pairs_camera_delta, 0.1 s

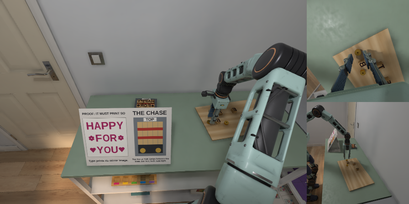R 345 91 895, 0 71 70, 3 -70 71, 39. Base. Camera 1567, 0 -71 -71

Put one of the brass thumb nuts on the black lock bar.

position x=+0 y=+5 z=+5 | base forward=+0 left=+0 turn_left=+0.0
